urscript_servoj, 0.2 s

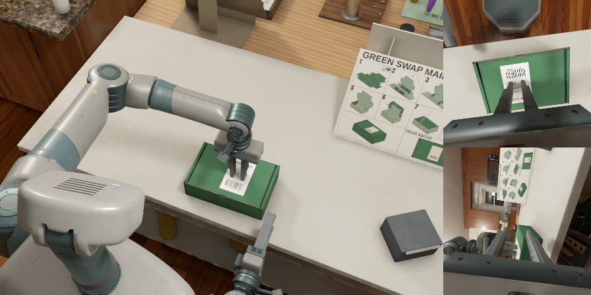R joints 50 32 -121 127 128 101 -166, 492 -98 108, 98 17 -10, -10 -2 -99, 51. L joints 79 22 -97 94 78 -80 83, 600 63 86, 1 0 -100, -16 99 0, 22. Torso joints 780. Base. Camera -70 -306 1299, 49 31 -82, 52 -85 -1
servoj([0.8692, 0.5628, -2.1151, 2.2163, 2.2297, 1.7667, -2.8906]) # right
rq_move(154) # right
servoj([1.3772, 0.3855, -1.6919, 1.6406, 1.3653, -1.3892, 1.4496]) # left
rq_move(211) # left
set_torso([0.780])
set_base([0.000, 0.000, 0.0000])

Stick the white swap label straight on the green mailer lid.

servoj([0.8899, 0.6285, -2.1319, 2.2310, 2.2174, 1.7311, -2.8555]) # right
servoj([1.3877, 0.3910, -1.6843, 1.6608, 1.3805, -1.4029, 1.4588]) # left
set_base([0.000, 0.000, -0.0001])
